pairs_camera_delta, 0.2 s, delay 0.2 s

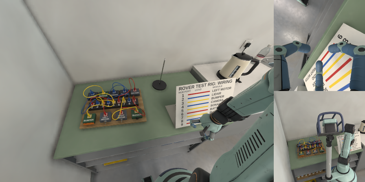R 365 220 610, -3 60 80, -17 -79 59, 45, tips 0 -31 133, 26 15 133, -26 15 133. Base. Camera 1554, 0 -68 -73

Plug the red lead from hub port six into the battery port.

position x=+6 y=-54 z=-75 rotation rx=-0.6 ry=+0.4 rz=-0.4 grip=-1 thumb thumb_x=+0 thumb_y=+0 thumb_z=+0 index index_x=+0 index_y=+0 index_z=+0 middle middle_x=-1 middle_y=+0 middle_z=+0 | base forward=+0 left=+0 turn_left=+0.0
